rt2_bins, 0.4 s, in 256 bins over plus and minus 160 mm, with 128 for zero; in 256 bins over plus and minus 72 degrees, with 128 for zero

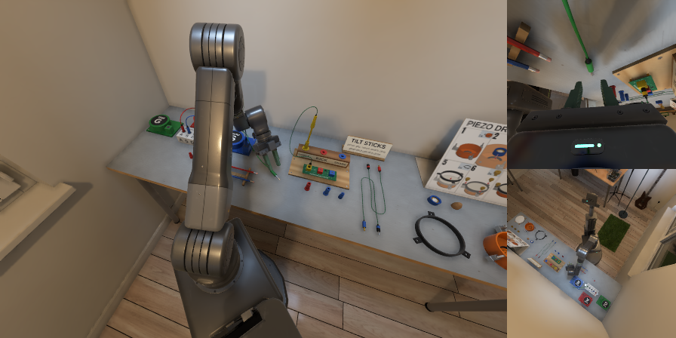R 296 -372 60, -62 -5 -78, 9 -100 0, 34. Base. Head -30 52. Camera -103 -39 690, 53 -30 -79, -50 -87 0

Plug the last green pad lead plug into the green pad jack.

0 128 128 126 128 128 128 175 128 128 128 128 128
